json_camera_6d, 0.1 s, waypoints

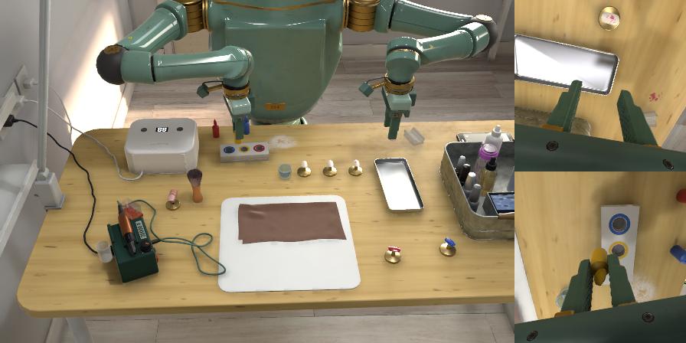R -51 -106 1490, 2 76 65, -27 -62 73, 18. L 341 -110 1428, 2 75 66, -2 -66 75, 42. Base. Camera 1753, -2 -76 -66
{"right": {"position": [-0.051, -0.106, 1.490], "rotation": [-0.962, 0.190, -0.195, -0.271, -0.625, 0.732], "gripper": 0.018}, "left": {"position": [0.341, -0.110, 1.428], "rotation": [-1.000, 0.023, -0.003, -0.017, -0.661, 0.750], "gripper": 0.042}, "base": [0.000, 0.000, 0.000]}

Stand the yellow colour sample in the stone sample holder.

{"right": {"position": [-0.037, -0.107, 1.533], "rotation": [-0.962, 0.195, -0.189, -0.271, -0.622, 0.735], "gripper": 0.000}, "left": {"position": [0.341, -0.110, 1.427], "rotation": [-1.000, 0.021, -0.004, -0.017, -0.654, 0.756], "gripper": 0.042}, "base": [0.000, 0.000, 0.000]}
